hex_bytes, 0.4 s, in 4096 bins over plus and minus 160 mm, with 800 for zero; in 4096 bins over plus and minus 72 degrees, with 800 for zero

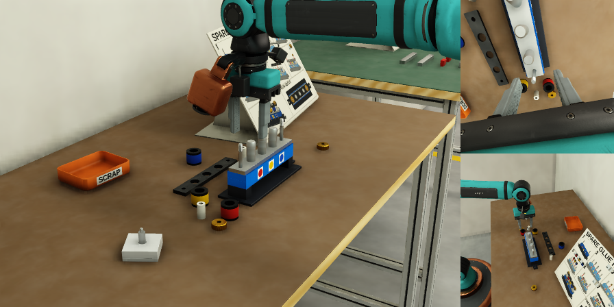R 32 427 1143, -1 100 -1, 85 0 -53, 52. Camera 573, 0 39 92, 100 1 0

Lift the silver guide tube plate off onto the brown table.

A547B49C88027FD7FF870
